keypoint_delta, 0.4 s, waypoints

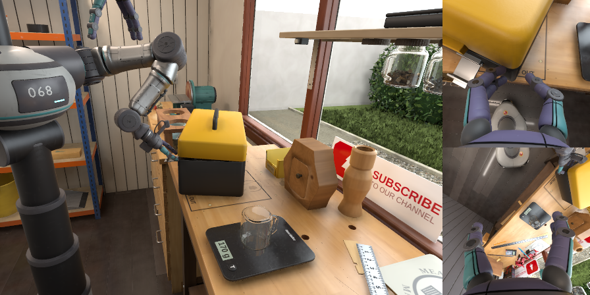R -183 -5 511, 0 100 0, 46 0 89, 83, tips 0 -50 96, 8 49 97, -8 49 97. L -131 326 742, 66 71 25, 36 0 -93, 23, tips 0 17 96, 8 -18 97, -8 -16 97. Camera 462, 1 37 93, 100 -3 0

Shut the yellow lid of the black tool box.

R500500500 L483499450503501491496501509t500507500i500495500m500493500
